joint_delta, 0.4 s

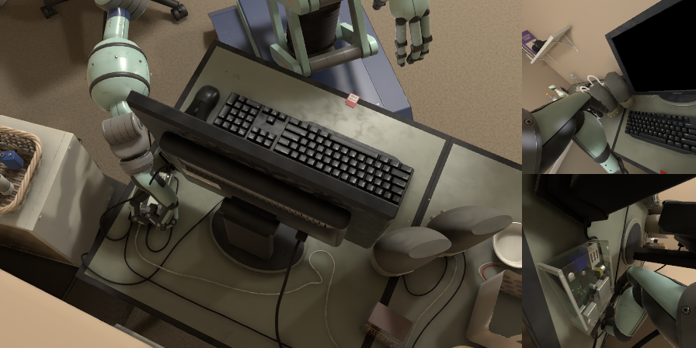R joints 16 56 -3 76 68 -44 -94, 603 -612 19, 57 -56 -60, 56 80 -22, 0, tips 17 35 104, 19 57 106, 6 44 64, -10 41 57. L joints 111 5 -81 93 73 -98 85, 505 -93 330, 0 0 -100, -100 0 0, 96, tips 15 12 123, 21 -106 124, 4 -106 125, -13 -107 122. Torso joints 292. Camera 1006 -490 1240, -34 10 -94, 33 94 -2

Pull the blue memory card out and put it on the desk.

R500496499493502505492499t501505499i501495498m500500499r500501499 L500499500499500500499500
